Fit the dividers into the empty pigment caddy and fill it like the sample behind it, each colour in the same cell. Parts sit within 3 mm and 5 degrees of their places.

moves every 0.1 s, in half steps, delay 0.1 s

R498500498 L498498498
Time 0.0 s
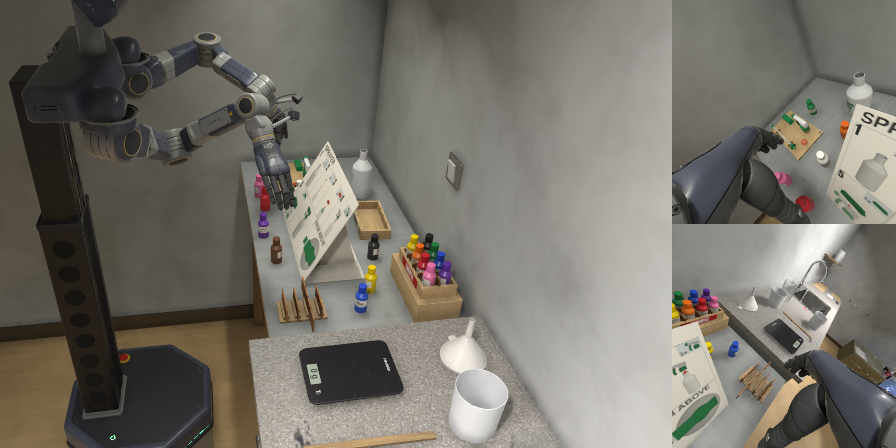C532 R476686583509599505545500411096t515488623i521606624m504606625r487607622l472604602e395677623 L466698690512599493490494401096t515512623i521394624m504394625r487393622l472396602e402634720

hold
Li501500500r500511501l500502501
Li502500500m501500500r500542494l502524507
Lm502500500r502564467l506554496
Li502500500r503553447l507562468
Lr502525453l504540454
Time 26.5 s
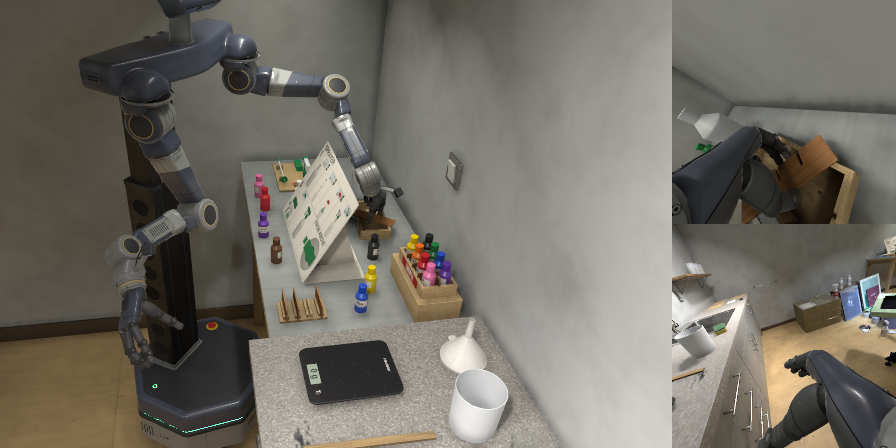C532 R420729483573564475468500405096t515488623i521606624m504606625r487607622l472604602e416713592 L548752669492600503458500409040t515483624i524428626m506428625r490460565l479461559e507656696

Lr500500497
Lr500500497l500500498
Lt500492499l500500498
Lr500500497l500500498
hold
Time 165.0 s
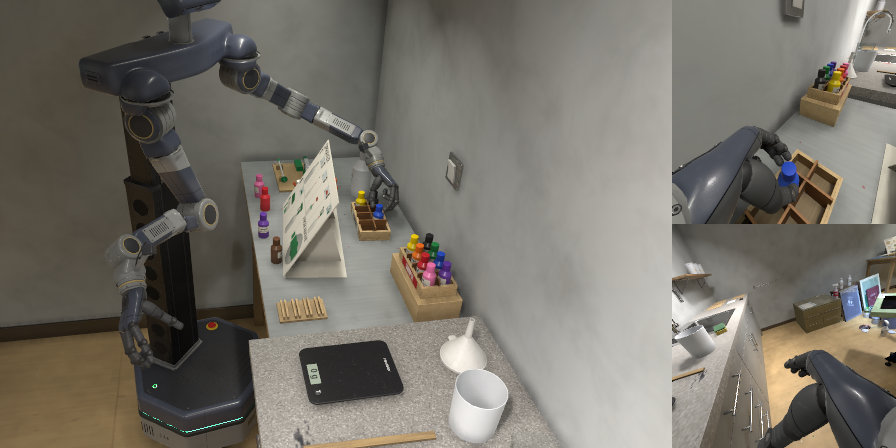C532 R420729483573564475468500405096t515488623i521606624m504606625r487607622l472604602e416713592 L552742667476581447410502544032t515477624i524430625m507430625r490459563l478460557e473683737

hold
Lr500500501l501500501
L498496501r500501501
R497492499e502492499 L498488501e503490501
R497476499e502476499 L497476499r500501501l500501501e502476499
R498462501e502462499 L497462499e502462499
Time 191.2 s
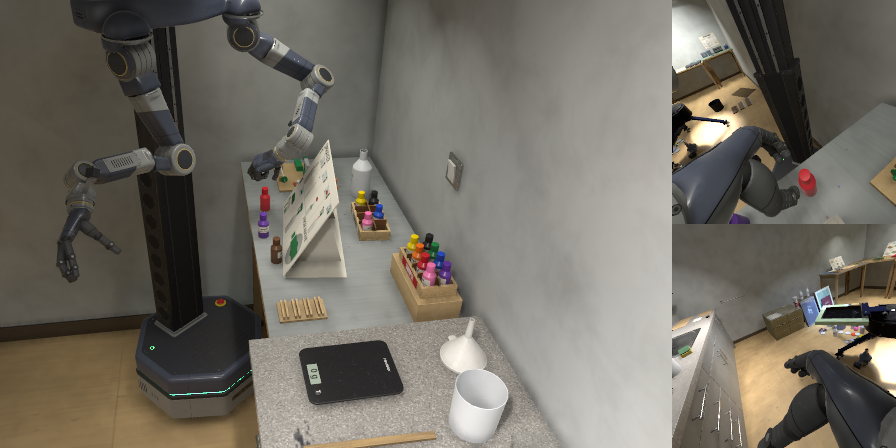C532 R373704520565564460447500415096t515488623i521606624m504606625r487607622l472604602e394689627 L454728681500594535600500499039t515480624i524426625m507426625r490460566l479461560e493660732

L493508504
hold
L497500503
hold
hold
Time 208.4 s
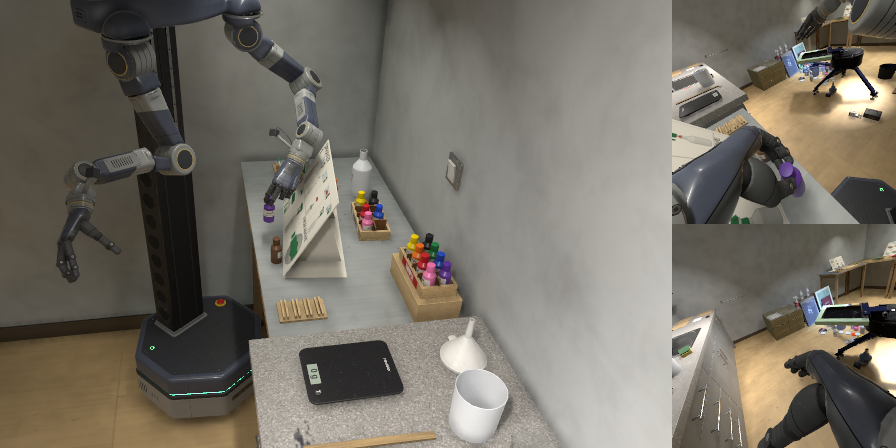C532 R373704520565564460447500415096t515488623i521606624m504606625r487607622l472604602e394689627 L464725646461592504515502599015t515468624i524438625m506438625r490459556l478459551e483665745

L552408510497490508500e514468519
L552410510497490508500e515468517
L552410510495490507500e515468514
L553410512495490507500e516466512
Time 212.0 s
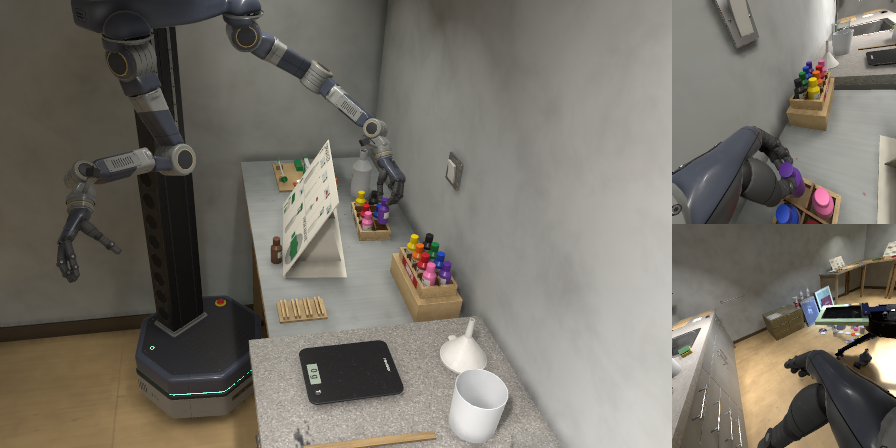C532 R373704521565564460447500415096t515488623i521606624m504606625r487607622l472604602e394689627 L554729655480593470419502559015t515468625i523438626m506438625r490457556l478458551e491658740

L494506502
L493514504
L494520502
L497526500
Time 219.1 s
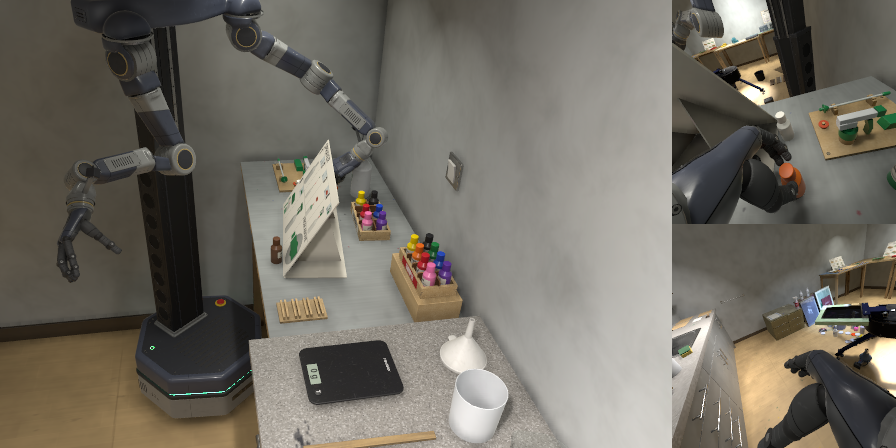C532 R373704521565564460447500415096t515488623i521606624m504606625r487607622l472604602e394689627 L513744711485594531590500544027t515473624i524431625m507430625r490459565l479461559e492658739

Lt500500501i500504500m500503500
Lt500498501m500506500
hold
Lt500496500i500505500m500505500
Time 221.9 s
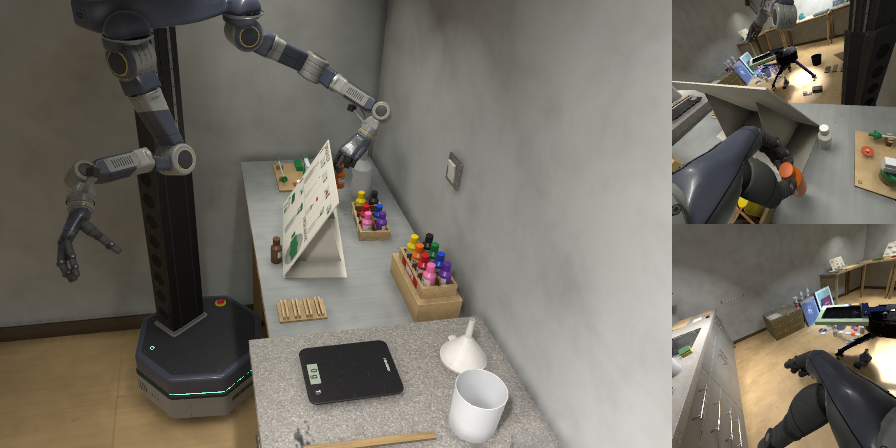C532 R373704521565564460447500415096t515488623i521606624m504606625r487607622l472604602e394689627 L519725704475595518555499583015t515469624i524439625m506439625r490457556l478458551e488654752

L520472474498462501500
L520472474498462501500
L522470473498464501500
L523470472497464503500e497496508
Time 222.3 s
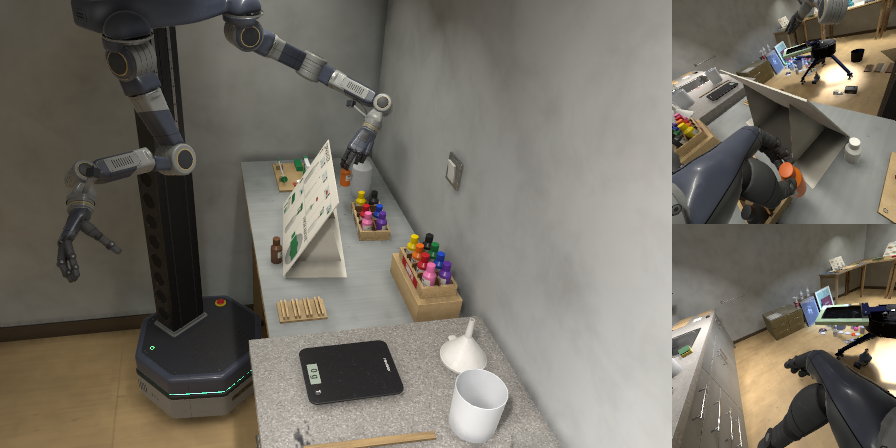C532 R373704521565564460447500415096t515488623i521606624m504606625r487607622l472604602e394689627 L523719698470595508530501595015t515469624i524439625m506439625r490457556l478458551e486654755

L523470469497462503500e498496507
L525472468498462501500e497498505
L525472468498462501500
L525472468497464503500
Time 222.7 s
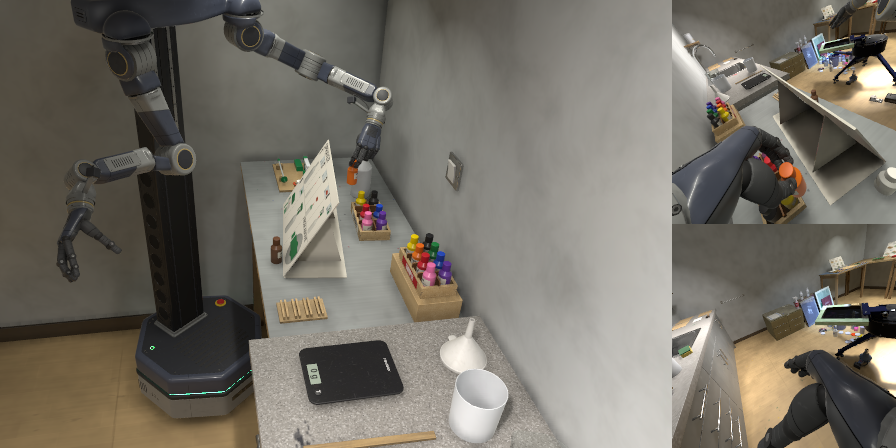C532 R373704521565564460447500415096t515488623i521606624m504606625r487607622l472604602e394689627 L529713691467594498502503600015t515469624i524439625m506439625r490457556l478458551e485653756

L525474468497464503500
L523480469498462501500
L520484472498462501500
L520488474498464501500e494500508
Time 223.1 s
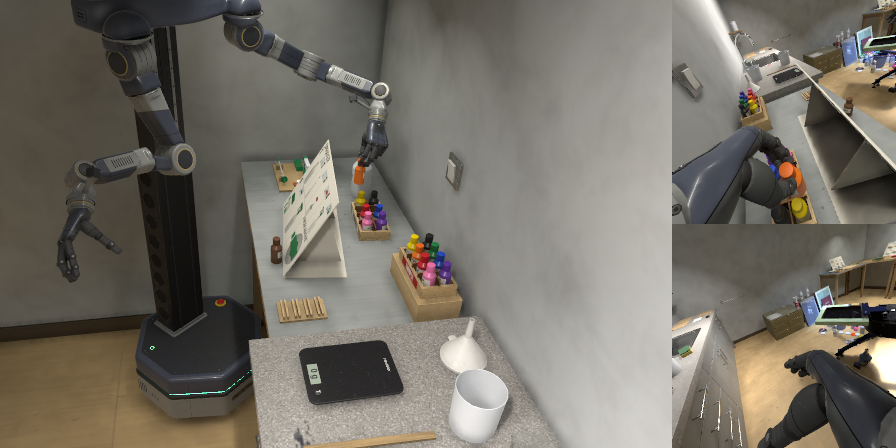C532 R373704521565564460447500415096t515488623i521606624m504606625r487607622l472604602e394689627 L535709683467594488474504596015t515469624i524439625m506439625r490457556l478458551e484654757

L517496477498462501500e492500509
L513504481500462500500
L508516485502464499500
L505528490502462499500
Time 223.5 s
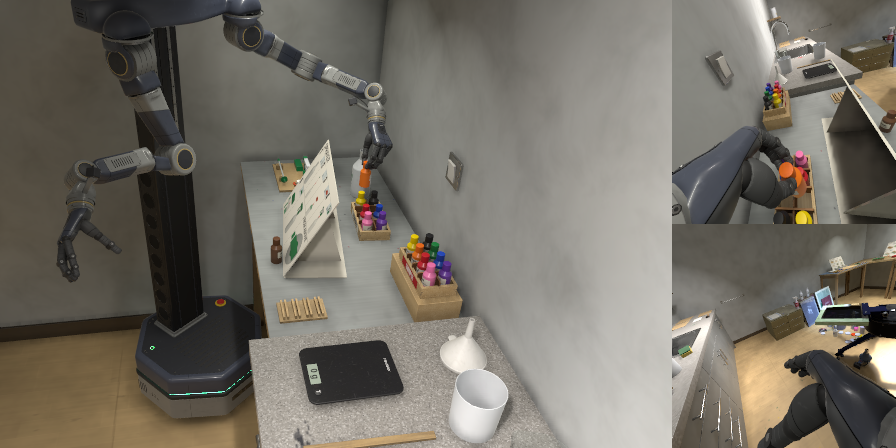C532 R373704521565564460447500415096t515488623i521606624m504606625r487607622l472604602e394689627 L539709678471593479448503585015t515469624i524439625m506439625r490457556l478458551e482655759

L500542494502462499500
L496552498504464499500e480516507
L494556500504468499500e483514505
L496554501503474497500e485518498
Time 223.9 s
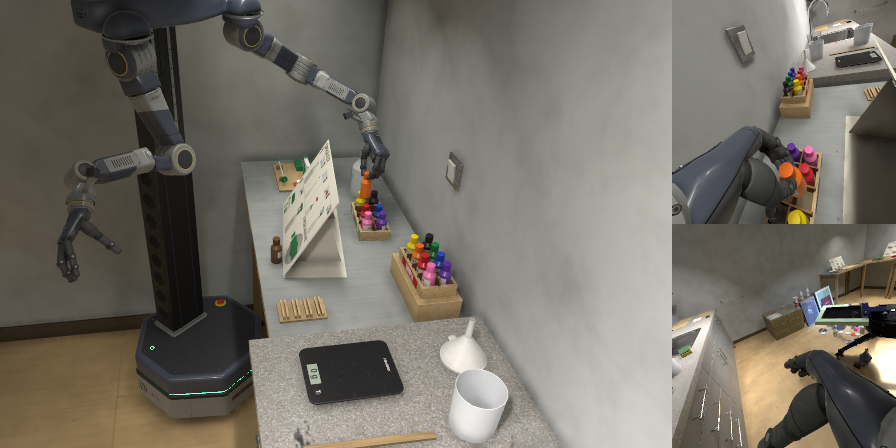C532 R373704521565564460447500415096t515488623i521606624m504606625r487607622l472604602e394689627 L540719677478594474427502568015t515469624i524439625m506439625r490457556l478458551e477659761

L496544501502484499500e489518494
L498532501e493514492
L497520500502498499500e498508494
L497508500
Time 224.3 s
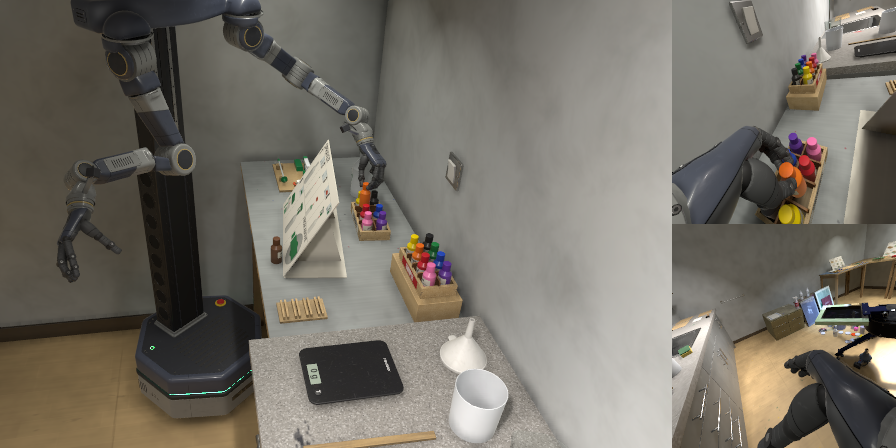C532 R373704521565564460447500415096t515488623i521606624m504606625r487607622l472604602e394689627 L540728677481594473420502560015t515469624i524439625m506439625r490457556l478458551e475662760

L497502500
L498500501
hold
hold
hold
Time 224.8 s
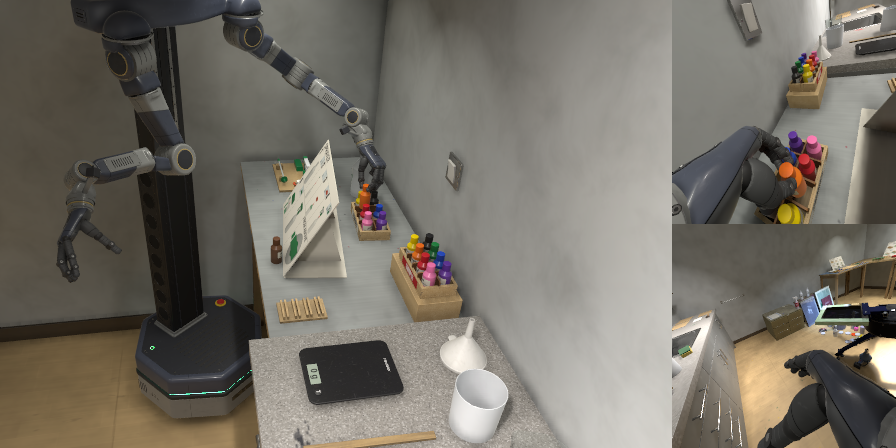C532 R373704521565564460447500415096t515488623i521606624m504606625r487607622l472604602e394689627 L540729677482595473420502560015t515469624i524439625m506439625r490457556l478458551e474663760

L494506502
L493514504
L493522504
L496526501
L497536500
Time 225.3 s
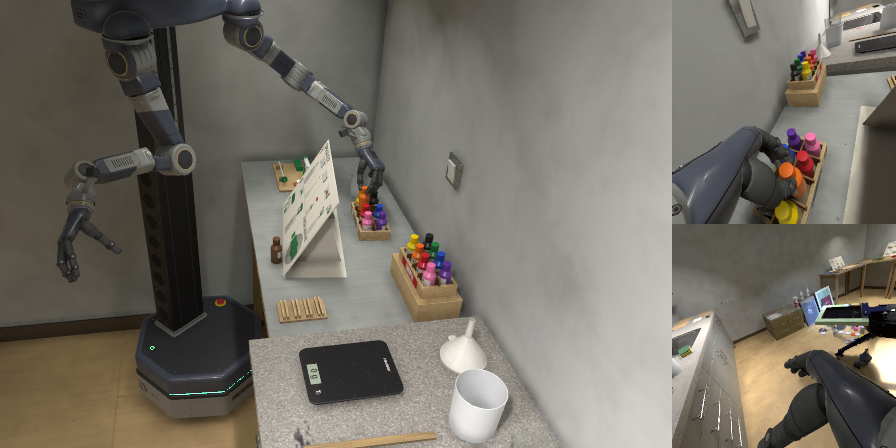C532 R373704521565564460447500415096t515488623i521606624m504606625r487607622l472604602e394689627 L539732677482595473420502560015t515469624i524439625m506439625r490457556l478458551e473664759

L497542500t500486496i498508498m501506498
L498538501
L498526501t500489497i499506498m500505498
L498512501500500500500t501496499i500502499m499502499
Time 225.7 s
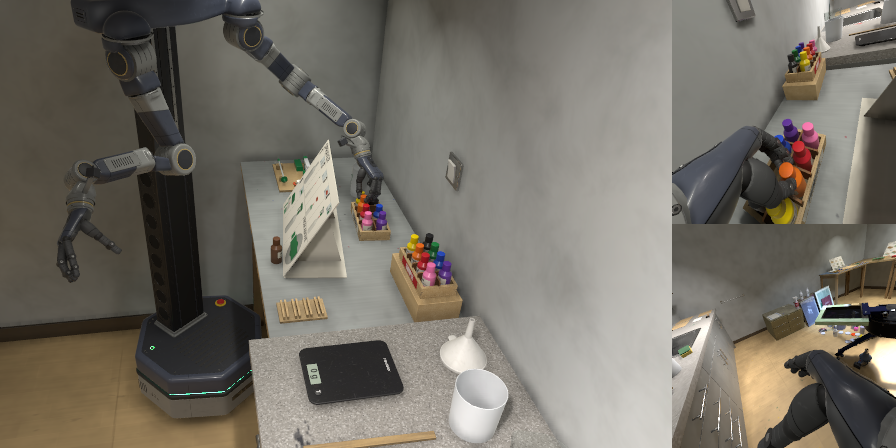C532 R373704521565564460447500415096t515488623i521606624m504606625r487607622l472604602e394689627 L539741677482595473420502560015t515469624i524439626m507438626r490457556l478458551e472668755

Lt501501500i500499500m499500500
L498502501t501502500i500498500m499498500
Lt500503500i500497500m500497500
Lt500504500i500496500m500496500
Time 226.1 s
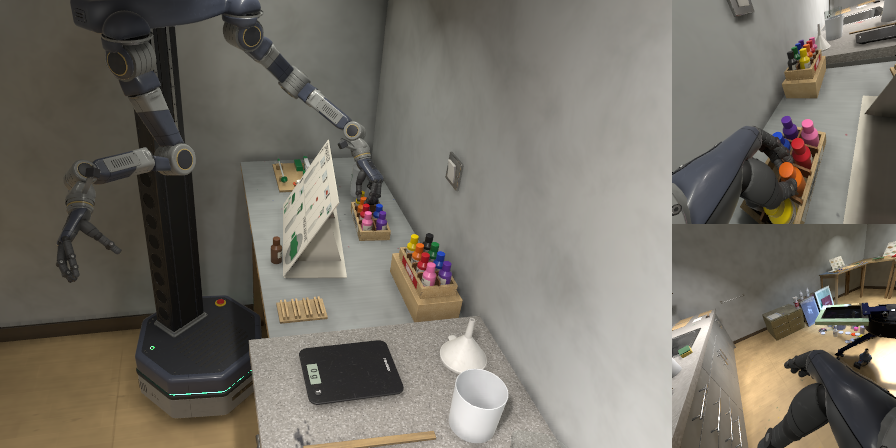C532 R373704521565564460447500415096t515488623i521606624m504606625r487607622l472604602e394689627 L539742677481594473420502560018t515470624i524438626m506437626r490457556l478458551e472669754

Lt500506500i500493500m500494500r500500503l500502504
Lt500504500i500495500m500495500r500501504l500501503
Lr500502507l501502506
Lm501499500r500501504l500501503
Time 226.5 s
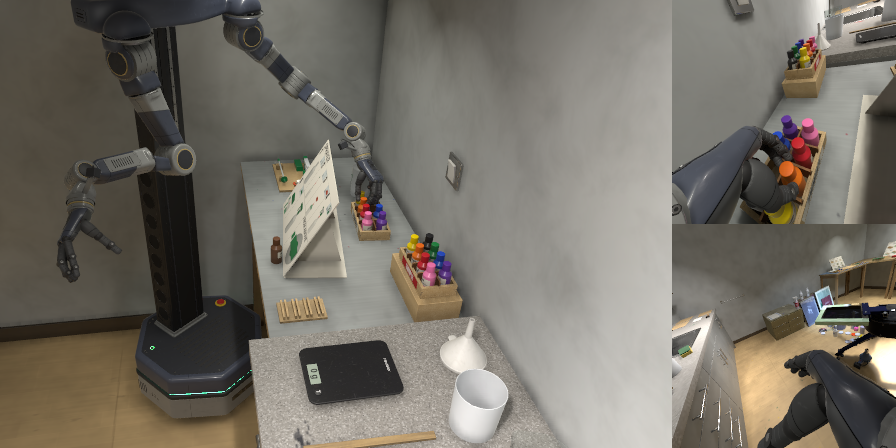C532 R373704521565564460447500415096t515488623i521606624m504606625r487607622l472604602e394689627 L539743677481594473420501560030t515476624i524431626m506431626r490458558l478460553e472669754

Lr500500504l500500502
Lr500500502l500500502
Lr500500502
Lr500500502
Lr500500502l500500502
L497494500e507492502
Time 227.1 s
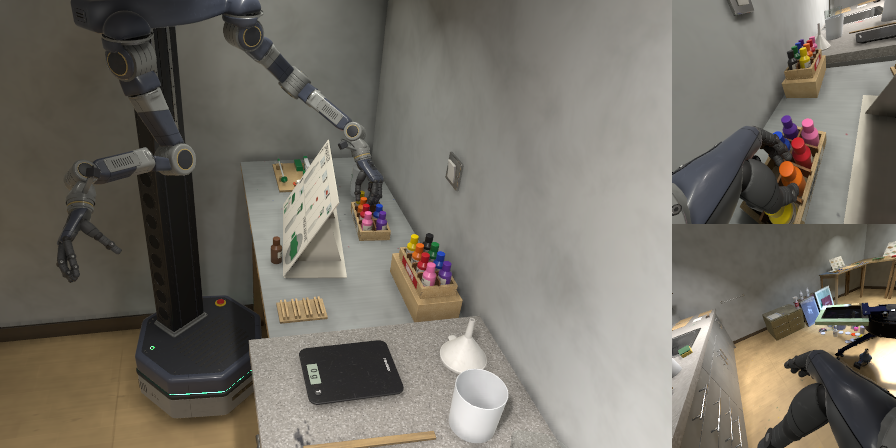C532 R373704521565564460447500415096t515488623i521606624m504606625r487607622l472604602e394689627 L539743677481595473420501560031t515477624i524430626m507430626r490459564l478461558e472669754

L497474500r500501501l501500501e511482512
L496456501t500503500i500496500m500496500
L493452504498506501500t500504500i500495500m500495500
L492458507498514504500
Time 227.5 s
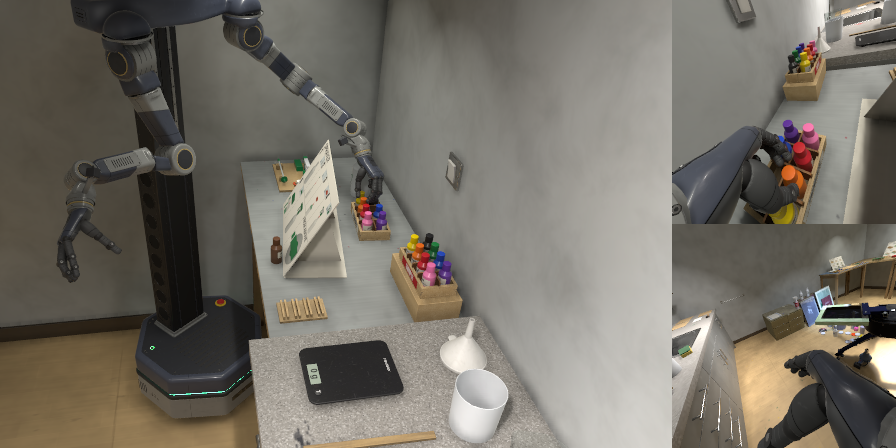C532 R373704521565564460447500415096t515488623i521606624m504606625r487607622l472604602e394689627 L539738677482595473420502560032t515477624i524430626m507430626r490460566l479461559e473666757

L488468508498524504500
L484478509495530504500
L482486510494534505500
L481492512495538507500
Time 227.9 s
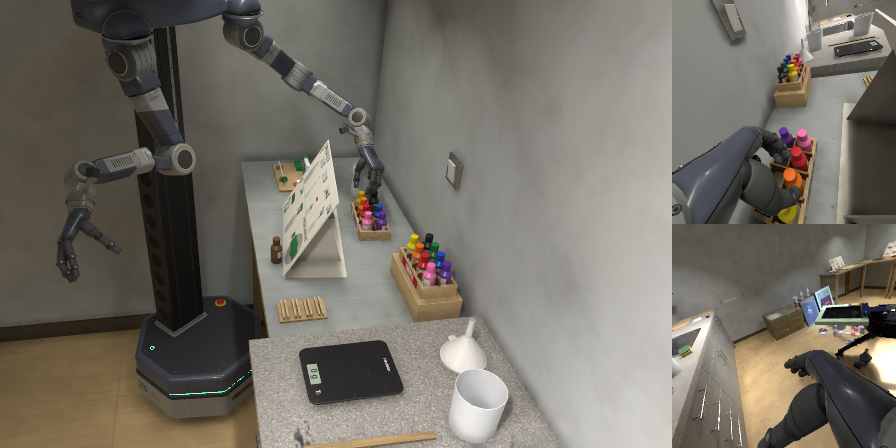C532 R373704521565564460447500415096t515488623i521606624m504606625r487607622l472604602e394689627 L537731679475593475431501572040t515480624i524425626m507425626r490460566l479461559e474664758

L478492517495538507500
L476490524494536505500e517490493
L472486535494536505500e517486498
L468484542495538507500
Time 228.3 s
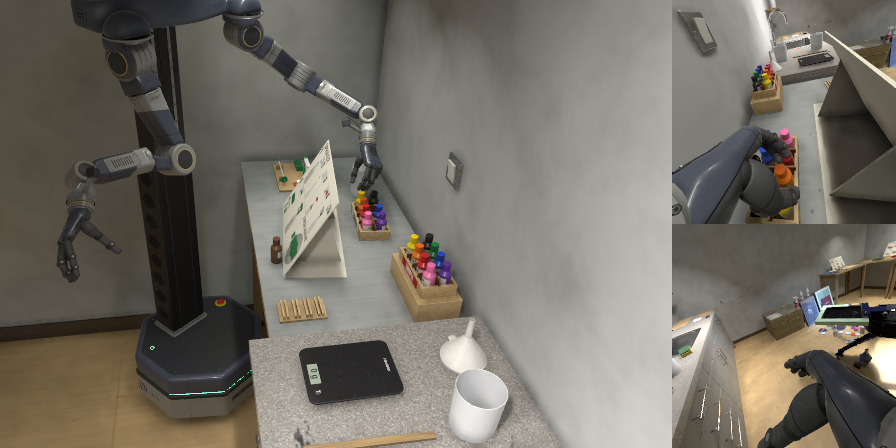C532 R373704521565564460447500415096t515488623i521606624m504606625r487607622l472604602e394689627 L532729682464591480453501588040t515480624i524425626m507425626r490460566l479461559e477663756

L462478554495538507500
L459476565495538507500
L455474576497538505500e500478521
L455472585498538504500e497474527
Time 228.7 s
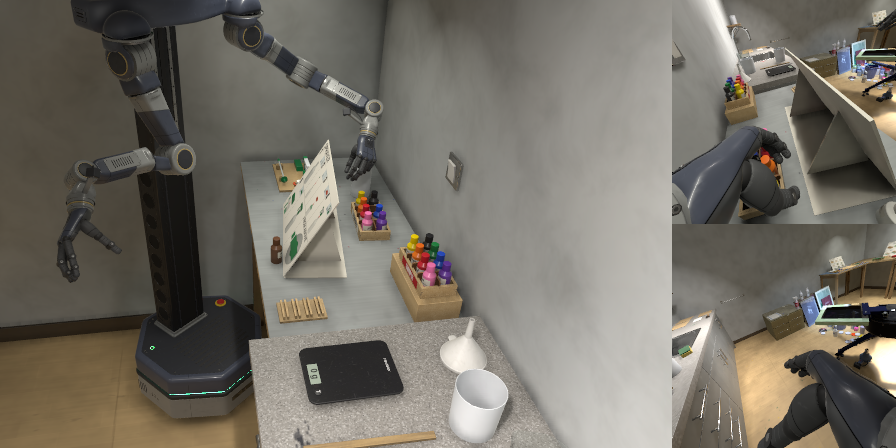C532 R373704521565564460447500415096t515488623i521606624m504606625r487607622l472604602e394689627 L524725694456589488480504598040t515480624i524425626m507425626r490460566l479461559e478661758

L459478592500538503500e496476525
L463490597500538500500e497480521
L471502600500538497500e499480517
L478510602500536494500e501482513
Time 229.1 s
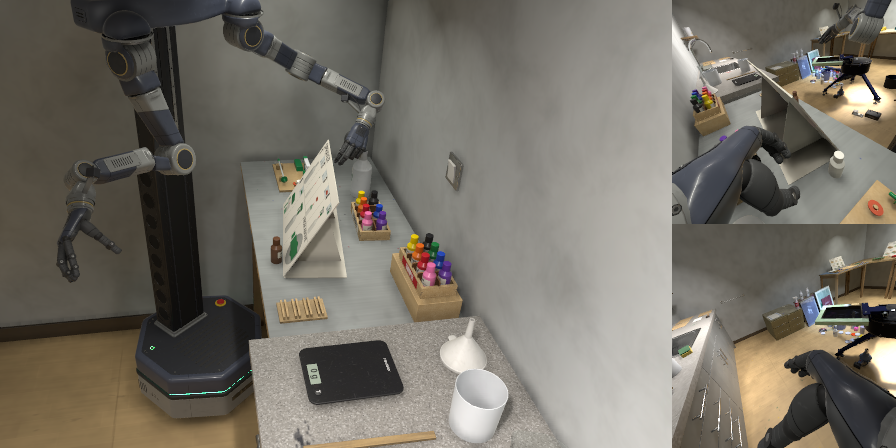C532 R373704521565564460447500415096t515488623i521606624m504606625r487607622l472604602e394689627 L515720714453588499508505600040t515480624i524425626m507425626r490460566l479461559e476656764

L483520602502536490500e501484510
L489528600502536487500e505486506
L492530597501534486500e507490505
L493528589499532487500e505490503
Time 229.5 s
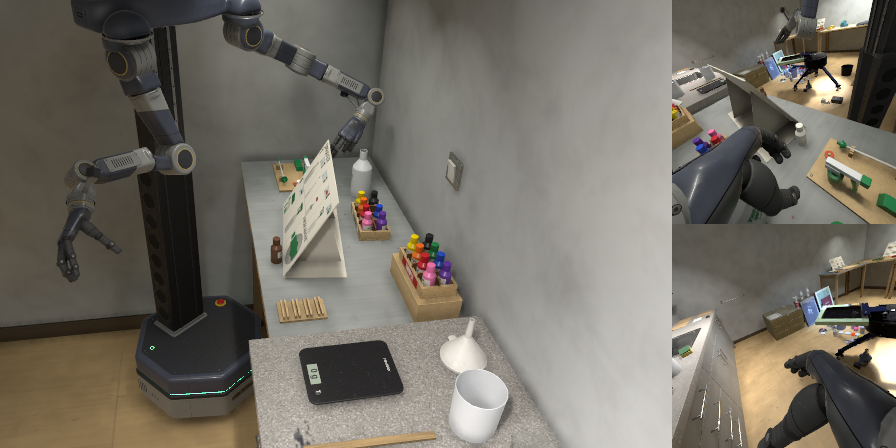C532 R373704521565564460447500415096t515488623i521606624m504606625r487607622l472604602e394689627 L513725736461591511535504594040t515480624i524425626m507425626r490460566l479461559e476652767

L494520566501526492500
L496512541502518493500
L496506520
L497502508
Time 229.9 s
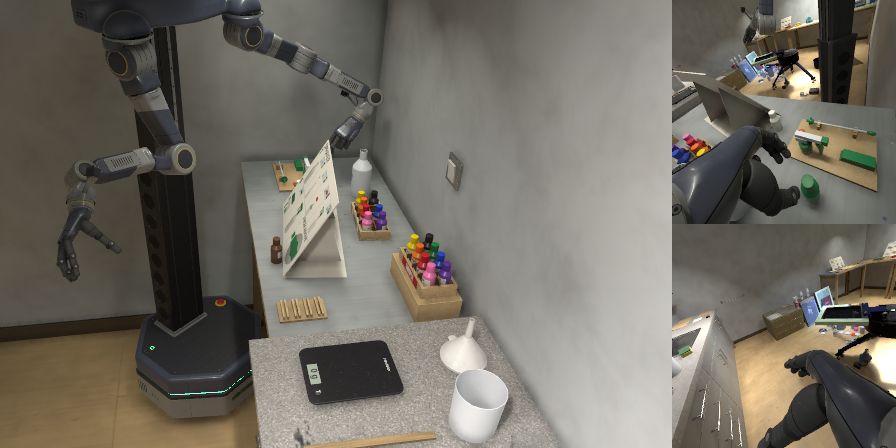C532 R373704521565564460447500415096t515488623i521606624m504606625r487607622l472604602e394689627 L512729751469594517551501586040t515480624i524425626m507425626r490460566l479461559e477651767

L497500503
hold
L498498501
hold
L497498500
hold
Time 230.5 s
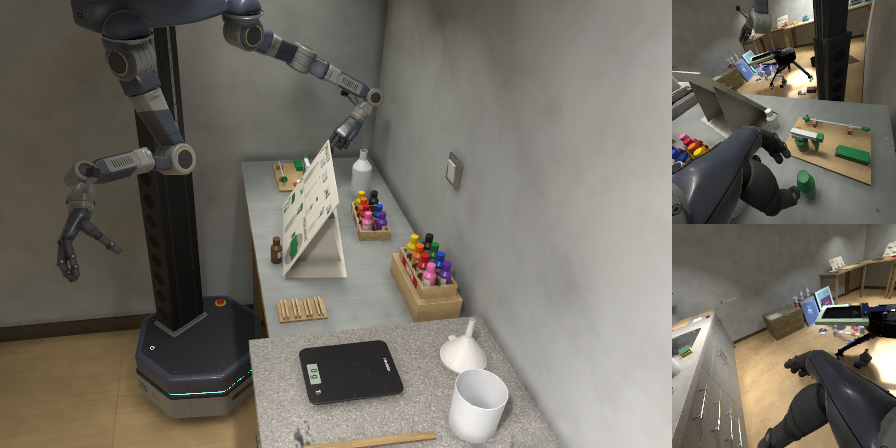C532 R373704521565564460447500415096t515488623i521606624m504606625r487607622l472604602e394689627 L512730753471594518553500585040t515480624i524425626m507425626r490460566l479461559e477651767

hold
hold
hold
L496500498
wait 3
L491516502t500496500i499502500m500502500
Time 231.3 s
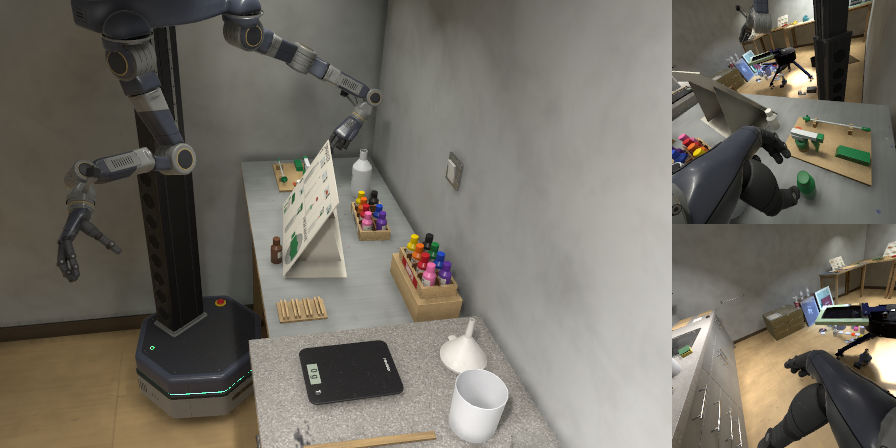C532 R373704521565564460447500415096t515488623i521606624m504606625r487607622l472604602e394689627 L512730753471594518553500585040t515480624i524425626m507425626r490460566l479461559e477651768

L487536506t500492499i499504499m500504499r500500499l500500499
L483548507t500497500i500502500m500502500r499500500l500501500
L483548507t500493499i500504499m500504499r500500499l500500499
L485540508t500499500i500501500m500501500r500500501l500500501
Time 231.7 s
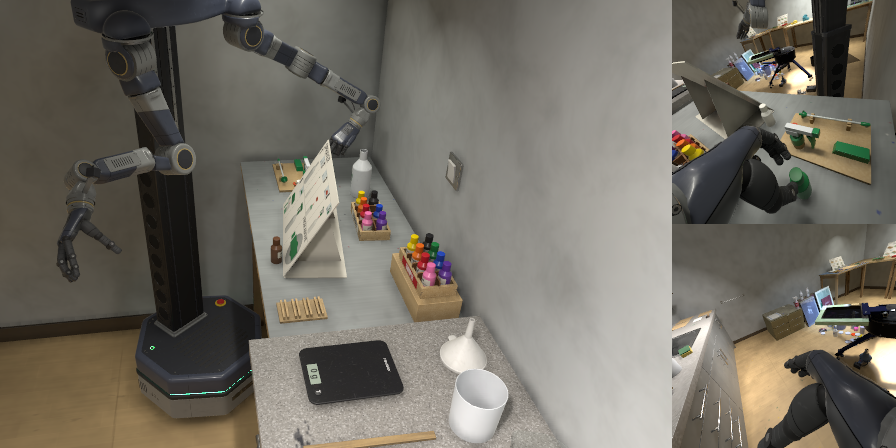C532 R373704521565564460447500415096t515488623i521606624m504606625r487607622l472604602e394689627 L509738754471594518553500585032t515475624i524428625m507428625r490460566l479461559e476654765

L487528506t500494499i500503500m500504499r500500499l500500499
L493514504t500504501i500500501m500500501r500500501l500500501
hold
Li500499500
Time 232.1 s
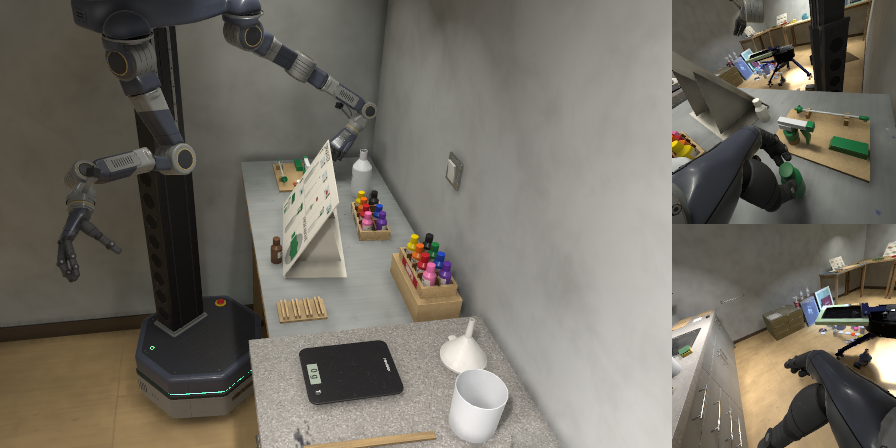C532 R373704521565564460447500415096t515488623i521606624m504606625r487607622l472604602e394689627 L508744755471594518553500585028t515473624i524430626m507430625r490460566l479461559e476657763

Lt500496500i500505500m500505500
Lt500494500i500506500m500506500
L497500500t500494500m500506500
Lt500495500i500506500m500506500
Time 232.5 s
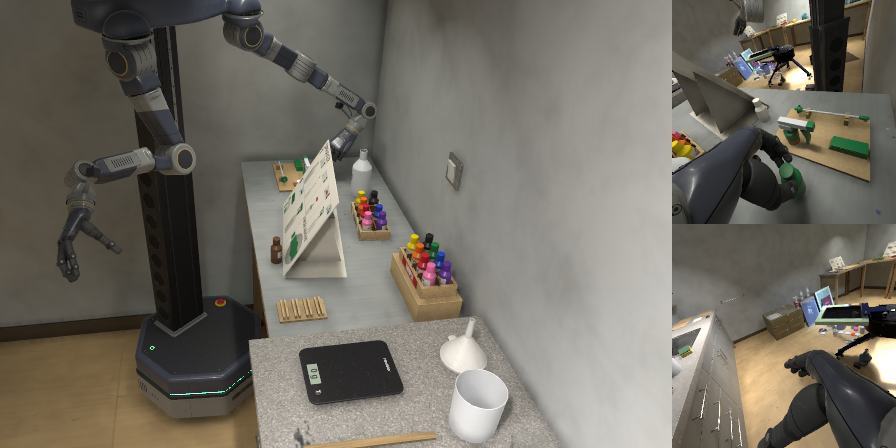C532 R373704521565564460447500415096t515488623i521606624m504606625r487607622l472604602e394689627 L508744755471594518553500585022t515472625i524434626m507434626r490460567l479461560e476657763

Lt500495500i500506500m500506500
Lt500500499i500506500m500502500
L497498500t500496499i500502499m500503499r500500499
Lt501489497i499503498m499504497r500500498l500500499
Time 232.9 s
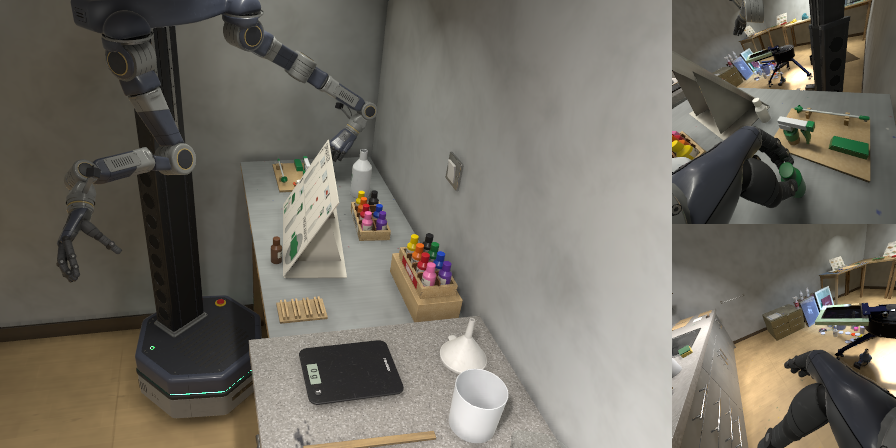C532 R373704521565564460447500415096t515488623i521606624m504606625r487607622l472604602e394689627 L508744755471594518553500585018t515472625i524439626m507438626r490460567l479461560e476657763

Lt502483496i499505498m499506497r500500497l501500497
Lt502483495i499506498m499507497r500500497
Lt501484495i499507498r500500497
Li499508497m500508497r500500497l501500497
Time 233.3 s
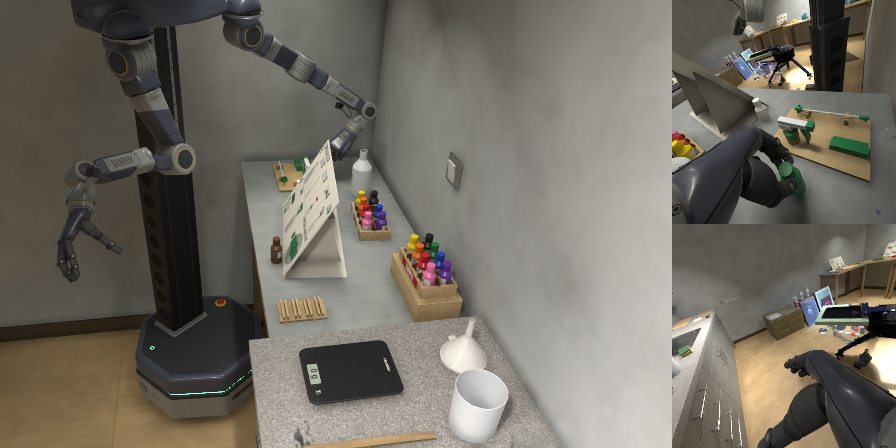C532 R373704521565564460447500415096t515488623i521606624m504606625r487607622l472604602e394689627 L508744755471594518553500585015t515469624i524438626m506438626r490460563l479461557e476657763

Lr500500497
Lr500500497
Lr500500497l500500498
L497494500
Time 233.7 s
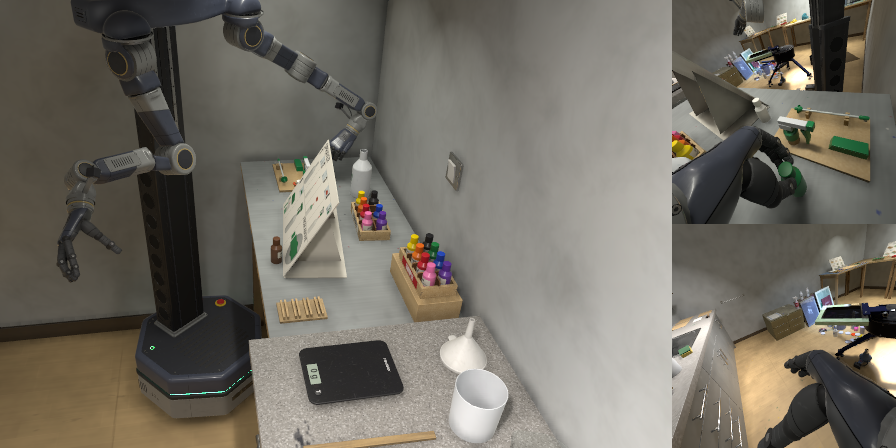C532 R373704521565564460447500415096t515488623i521606624m504606625r487607622l472604602e394689627 L508744755471594518553500585015t515469624i524439625m506438626r490460560l479461554e476657763

L497480500
L499462496i498507498r500499498l500499498e491480524
L499454477500494503500
L500452455502488509500
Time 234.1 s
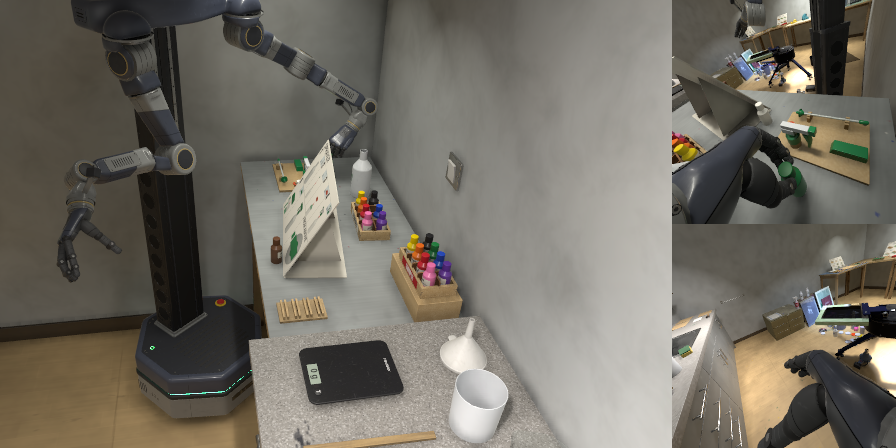C532 R373704521565564460447500415096t515488623i521606624m504606625r487607622l472604602e394689627 L508739754471594518553500585015t515469624i524439625m506438626r490460558l479460552e475655766

L505452429503482513500r499499499l500499499
L508452413505476514500
L512452404506472513500e512496492
L514450407508472509500r500498499l500499500e513494494
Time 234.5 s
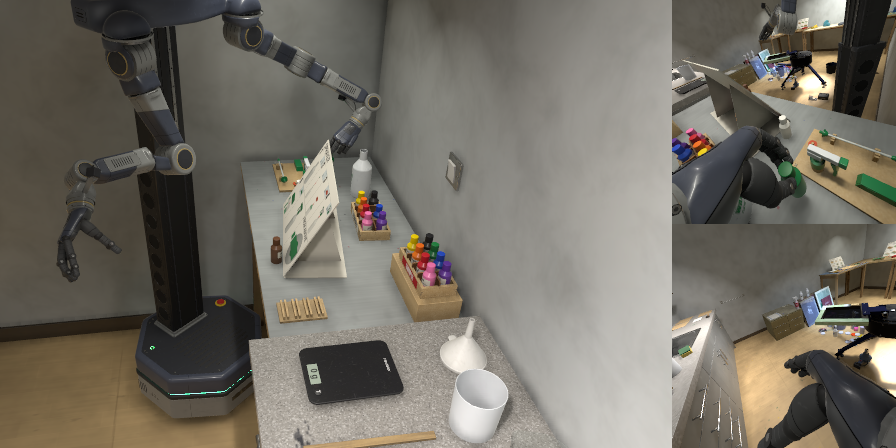C532 R373704521565564460447500415096t515488623i521606624m504606625r487607622l472604602e394689627 L509729738459590516539501592015t515469624i524438625m506438626r490459556l478459551e475654766

L524448412508470503500e510492496
L531446417507468499500e511490498
L536442420508468493500e511488498
L540440422508468491500e516482497
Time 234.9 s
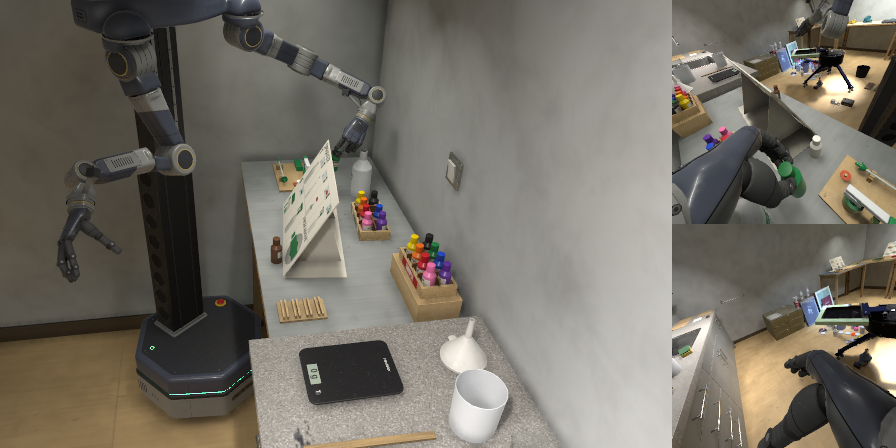C532 R373704521565564460447500415096t515488623i521606624m504606625r487607622l472604602e394689627 L515717719455588512517496598015t515469624i524438625m506438626r490457556l478458551e478652766

L545440424509468489500e520478496
L546440425511468488500e523476493
L547442427511468485500e526472490
L548442431510466484500e529468488
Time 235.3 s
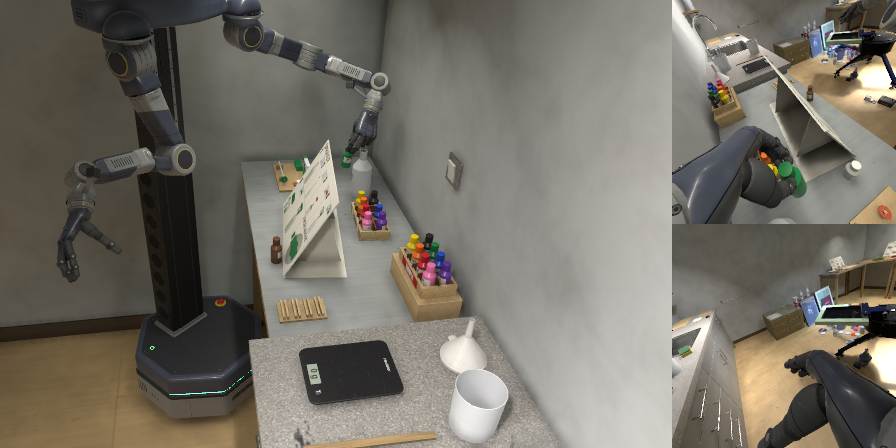C532 R373704521565564460447500415096t515488623i521606624m504606625r487607622l472604602e394689627 L526704702460591508493488599015t515469624i524438625m506438626r490457556l478458551e482648764

L548448434508466485500e529468485
L547456438507466486500
L545468442505466488500
L544480448504464489500
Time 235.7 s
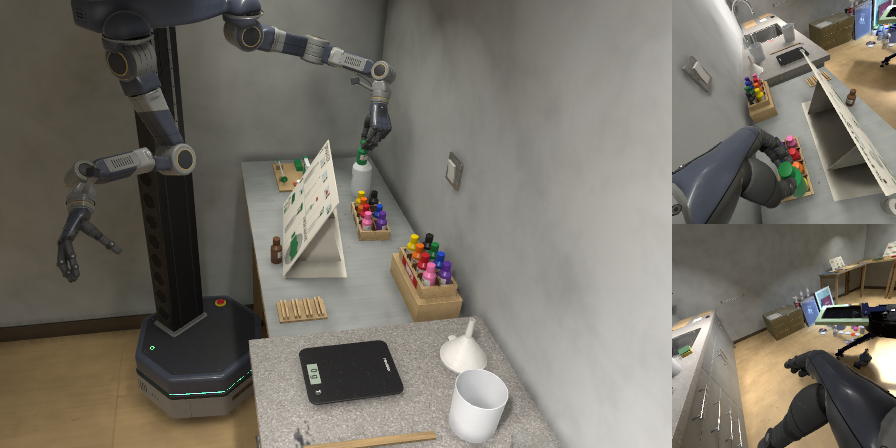C532 R373704521565564460447500415096t515488623i521606624m504606625r487607622l472604602e394689627 L537694687468595505467484593015t515469624i524438625m506438626r490457556l478458551e489641761

L540498454501464489500
L533516465496464490500e506504489
L524542479491466492500e495520497
L517566493488468495500
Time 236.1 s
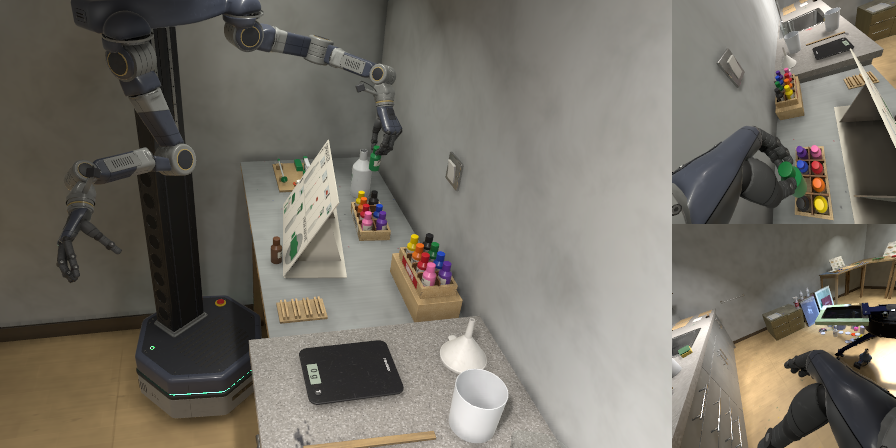C532 R373704520565564460447500415096t515488623i521606624m504606625r487607622l472604602e394689627 L546696678475597497442487581015t515469624i524438625m506438626r490457556l478458551e492640757

L514586504483468496500
L511598509480468496500
L506598510482472497500e458570494
L505590509486476499500e467556489
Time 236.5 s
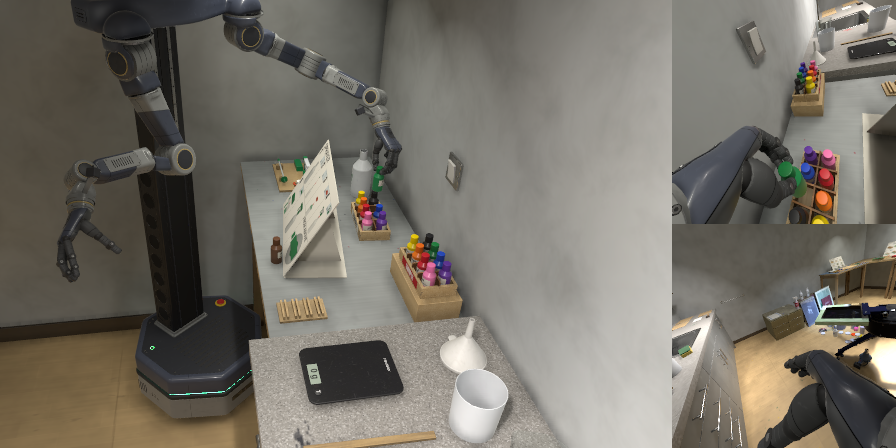C532 R373704521565564460447500415096t515488623i521606624m504606625r487607622l472604602e394689627 L550715677479596479425498566015t515469624i524438625m506438626r490457556l478458551e485652758

L502566506493486498500e480540486
L498540501497494497500e489524488
L497520500e496510493
L496508501
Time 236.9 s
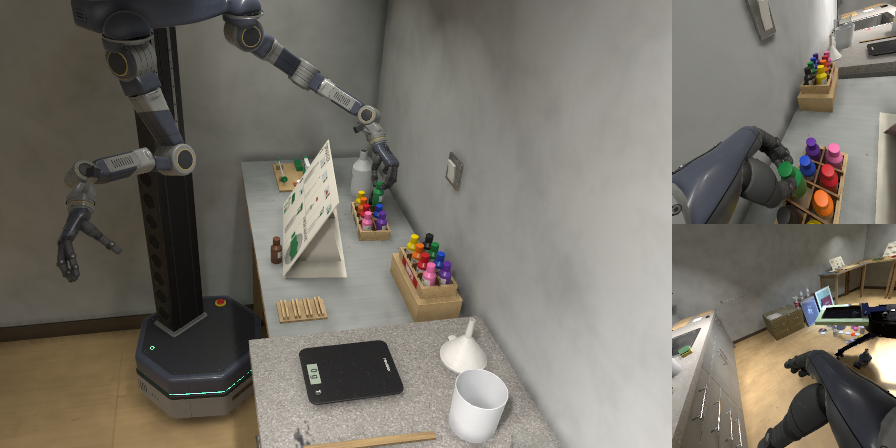C532 R373704521565564460447500415096t515488623i521606624m504606625r487607622l472604602e394689627 L551728678482595472419502559015t515469624i524438625m506438626r490457556l478458551e480661755

L497502503
L498500501
hold
hold
hold
